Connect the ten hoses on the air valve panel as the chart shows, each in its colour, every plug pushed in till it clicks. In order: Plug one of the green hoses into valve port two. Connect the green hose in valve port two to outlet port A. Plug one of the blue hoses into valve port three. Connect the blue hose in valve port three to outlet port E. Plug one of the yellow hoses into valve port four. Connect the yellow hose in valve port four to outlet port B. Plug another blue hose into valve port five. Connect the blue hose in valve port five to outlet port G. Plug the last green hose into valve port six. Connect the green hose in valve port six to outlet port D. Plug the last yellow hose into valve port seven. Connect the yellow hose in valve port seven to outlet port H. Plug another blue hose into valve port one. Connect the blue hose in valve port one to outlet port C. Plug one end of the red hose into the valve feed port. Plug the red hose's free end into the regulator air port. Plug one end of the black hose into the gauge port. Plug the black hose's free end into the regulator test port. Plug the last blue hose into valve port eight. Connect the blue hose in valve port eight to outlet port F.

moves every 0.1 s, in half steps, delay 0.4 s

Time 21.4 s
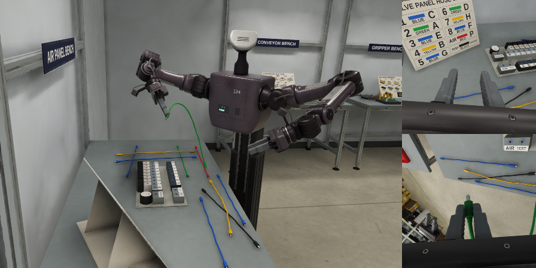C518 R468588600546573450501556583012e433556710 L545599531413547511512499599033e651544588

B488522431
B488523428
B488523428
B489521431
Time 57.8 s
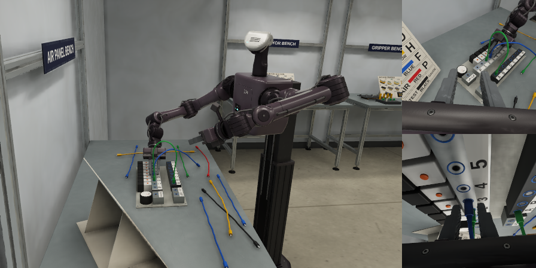C518 R451670629506577437600499508024e489612734 L497599551431547555562499578033e618544544

R518470564498498501500
R533490578500496500500
R545504591505498496500
R551512595508502493500
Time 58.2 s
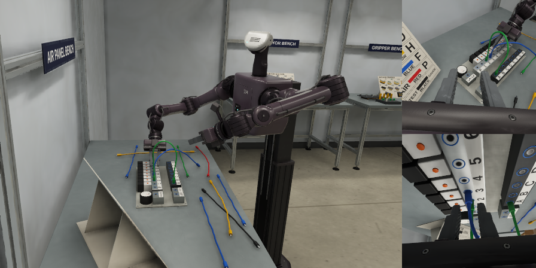C518 R451660638505577437600500508024e490608743 L497599551431547555562499578033e618544544

R553516595512504490509
R555518594516508484500
R558516591521510481500
R567508586531514473500
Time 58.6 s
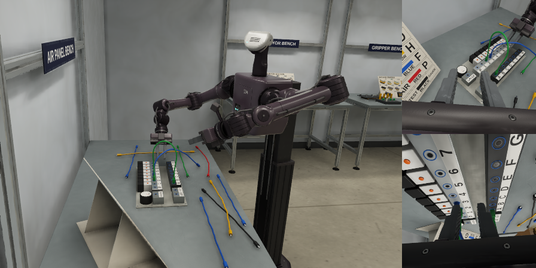C518 R460660656507579439600497508024e498603759 L497599551431547555562499578033e618544544

R573502578540518468500e493474504
R566498557539516471500e481478493
R558494536535514477500e476490484
R555492527533510479500e468488477
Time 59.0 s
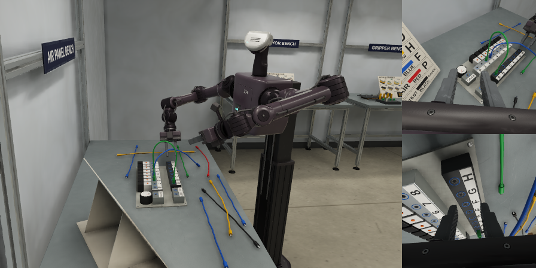C518 R473663677515587453598482498033e505595769 L497599551431547555562499578033e618544544

R560494523533510479500e461468475
R568498523534510481500e458454473
R563504520527506485500e465458475
R547512515514502491500e481476485
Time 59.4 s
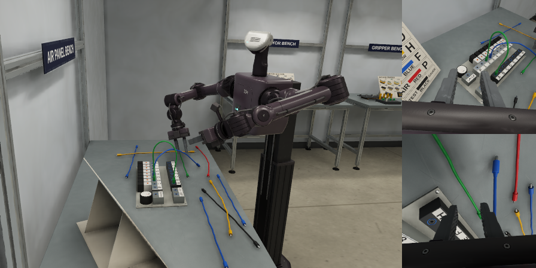C518 R486662686528593475592467480033e501591768 L497599551431547555562499578033e618544544

R528514508e494494495
R512508505e497498497
R503502503500500500500e497498497
Re496502495
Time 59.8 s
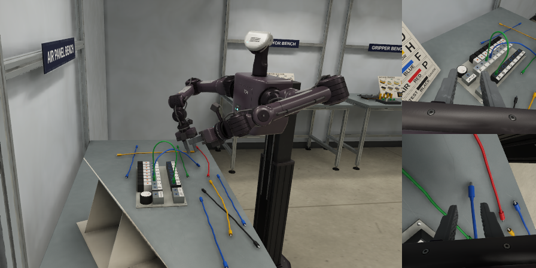C518 R500664690538592492587462468033e494582764 L497599551431547555562499578033e618544544

hold
hold
R505514494500500500496
R507532489e483504480
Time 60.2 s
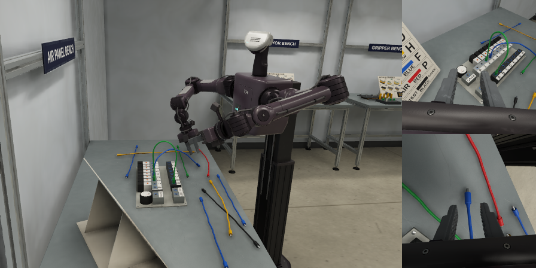C518 R500664690538592492587462468033e494582764 L497599551431547555562499578033e618544544

R510540486e480500477
R511540488500502500500e483502478
R512538492e489508485
R511532496e495512491
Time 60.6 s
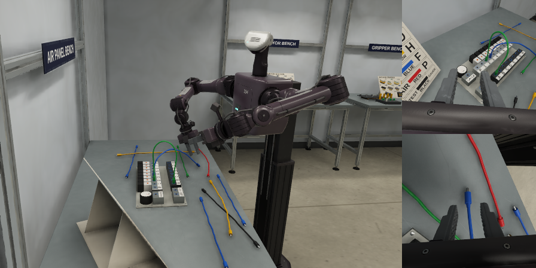C518 R501668689538592492587462468033e493583762 L497599551431547555562500578033e618544544

R512524498e496508493
R511520501e499510496
R506514500e499508496
R506510500
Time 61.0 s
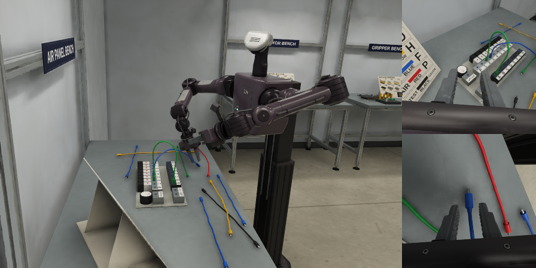C518 R503676686538592492586461467029e490584759 L497599551431547555562499578033e618544544

R504508501
R503506501
R503502501
hold
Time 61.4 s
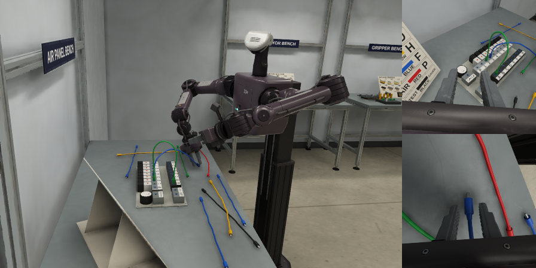C518 R505680686538592492586462467029e490585758 L497599551431547555562499578033e618544544

R501498502500500500471
hold
hold
R503500501
hold
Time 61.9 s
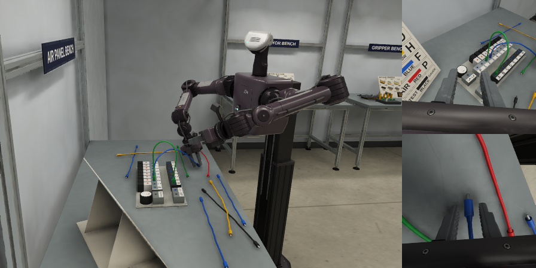C518 R505681686538592492586462467029e490586758 L497599551431547555562499578033e618544544

hold
hold
hold
hold
